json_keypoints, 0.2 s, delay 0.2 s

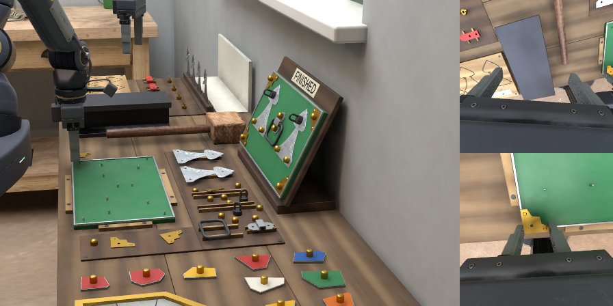R 265 153 37, 0 0 -100, 33 -94 0, 41. L 330 451 228, 0 0 -100, 0 -100 0, 110. Base. Camera 808 -1399 590, -12 94 -32, 99 13 1
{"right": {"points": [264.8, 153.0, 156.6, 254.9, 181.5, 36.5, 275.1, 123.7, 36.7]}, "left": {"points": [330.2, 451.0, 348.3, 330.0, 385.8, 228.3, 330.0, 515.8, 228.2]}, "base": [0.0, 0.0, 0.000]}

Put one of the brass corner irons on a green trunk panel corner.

{"right": {"points": [268.5, 152.4, 146.0, 259.4, 178.1, 26.2, 276.6, 127.5, 25.9]}, "left": {"points": [330.2, 451.0, 348.2, 330.1, 385.9, 228.2, 330.1, 515.9, 228.2]}}
